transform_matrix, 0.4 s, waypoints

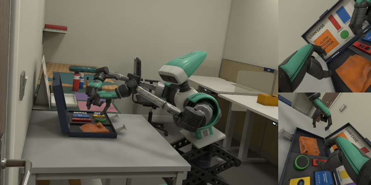R 682 7 128, 11 26 -96, 39 87 29, 44, tips 15 17 124, 24 76 125, 6 77 125, -10 40 66, -21 39 60. L 698 188 134, 38 -7 -92, -91 16 -39, 56, tips 15 -12 124, 24 -82 125, 6 -82 125, -10 -41 66, -21 -39 59. Base. Camera 917 1695 541, -27 -94 -19, -96 25 12
right matrix: -0.914 0.391 0.111 0.682 0.407 0.875 0.264 0.007 0.006 0.286 -0.958 0.128; gripper: 0.044; thumb: 0.015 0.017 0.124; index: 0.024 0.076 0.125; middle: 0.006 0.077 0.125; ring: -0.010 0.040 0.066; little: -0.021 0.039 0.060
left matrix: -0.178 -0.907 0.381 0.698 -0.984 0.163 -0.072 0.188 0.003 -0.388 -0.922 0.134; gripper: 0.056; thumb: 0.015 -0.012 0.124; index: 0.024 -0.082 0.125; middle: 0.006 -0.082 0.125; ring: -0.010 -0.041 0.066; little: -0.021 -0.039 0.059
base: 0.000 0.000 0.000

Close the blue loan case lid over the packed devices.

right matrix: -0.893 0.412 0.178 0.541 0.449 0.810 0.376 -0.038 0.011 0.416 -0.909 0.094
left matrix: -0.152 -0.771 0.618 0.829 -0.988 0.114 -0.100 0.193 0.007 -0.626 -0.779 0.242; index: 0.024 -0.083 0.125; middle: 0.007 -0.082 0.125
